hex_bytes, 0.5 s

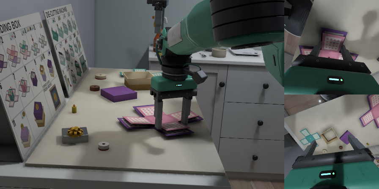R 64 142 1233, 0 100 0, -12 0 -99, 110. L 91 341 871, 0 100 0, -92 0 -39, 65. Camera 1213, 1 30 96, 100 -4 0

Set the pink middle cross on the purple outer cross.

8008008008008008000007FC8038358008008006B0
